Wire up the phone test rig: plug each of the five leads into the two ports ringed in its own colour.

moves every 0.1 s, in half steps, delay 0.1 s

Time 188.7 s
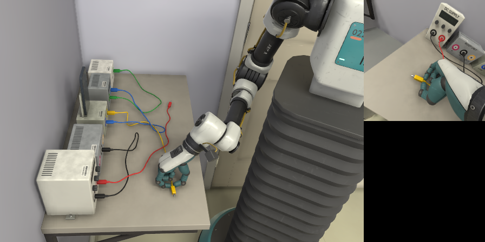C540 R514699406503598479402499482001t518534606i519556608m506544574r490540566l479539559e577645490

Rt500504499i500497498m500500498r500500498l500500499
Rt500508498i501495497m500500497r500500497l501500497
R503500499t500507497i501494496
R503498499t501508497i502492496m500500497r500500497l501501497
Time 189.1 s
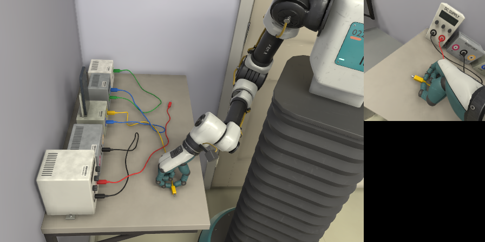C540 R514699406503598479402499482001t518534606i519555608m506544572r490540564l479539558e578645490

R503496499m500500497r500500497
R501494498t500506497i501493496m500500497l500500498
R501492498t500504498i500495497m500500497r500500497l500500498
R501490498t500503498i500496497m500500497l500500498
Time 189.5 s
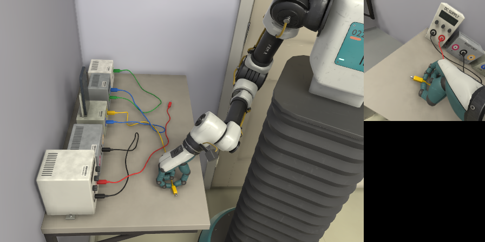C540 R514698406504598480402500482000t518534606i520555608m506544569r490540561l479540555e578645490

R501486498t501503499m500500497r500501498l500501498
R501480498
R501472498r500502499
R501468498t500503499i500498500
